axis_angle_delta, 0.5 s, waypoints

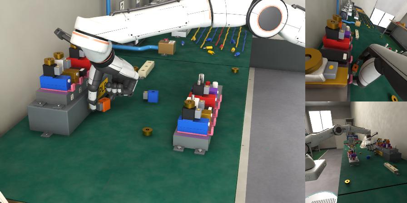R 774 169 32, 27 -9 -96, -32 -95 0, 34, tips 21 28 177, 22 105 178, 9 62 105, -14 57 94, -30 56 84. Base. Camera 350 1157 517, 24 -88 -41, -96 -27 2

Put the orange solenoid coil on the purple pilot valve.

position: 0.0 0.0 0.0; gripper: 2.6; thumb: 0.0 0.5 0.0; index: 0.0 -0.5 0.0; middle: 0.0 0.0 0.0; ring: 0.0 0.0 0.0; little: 0.0 0.0 0.0
base: 0.0 0.0 0.0
